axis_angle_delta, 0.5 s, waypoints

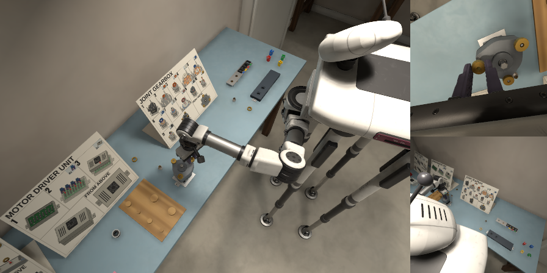R 605 333 994, -1 0 -100, 42 91 -1, 22. Base. Camera 371 776 1968, 19 -49 -85, -94 -35 -1

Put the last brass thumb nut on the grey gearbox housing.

position: 0.1 0.1 -1.6; rotation: 0.43 -0.27 -0.86 0.2; gripper: 1.2
base: 0.0 0.0 0.0
